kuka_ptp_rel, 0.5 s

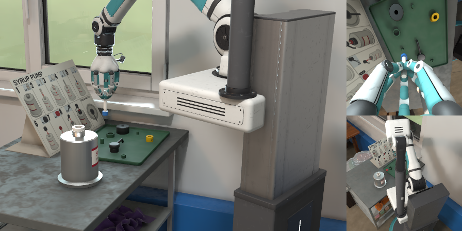R joints 8 51 80 0 49 -139, 687 -84 193, 0 0 -100, -66 75 0, 6, tips 0 -11 146, 10 -4 147, 6 9 147, -7 9 147, -11 -4 146. Torso joints 822. Base. Camera -700 1194 692, 61 -74 -29, -77 -64 2

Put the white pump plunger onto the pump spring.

PTP_REL {A1 -8.77, A2 -13.63, A3 16.24, A4 0.04, A5 -2.61, A6 8.74}
GRIP(0.0)
